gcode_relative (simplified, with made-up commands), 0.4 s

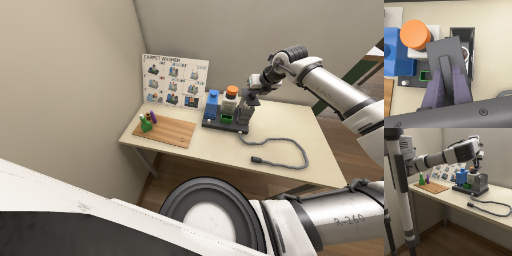R 787 -106 1005, 44 16 -88, 31 -95 -1, 15. Base. Camera 241 21 1379, 58 17 -80, 28 -96 0

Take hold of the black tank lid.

G91 G1 X40.3 Y-12.0 Z-23.3 A0.2 B-0.1 C-10.3 S6.7
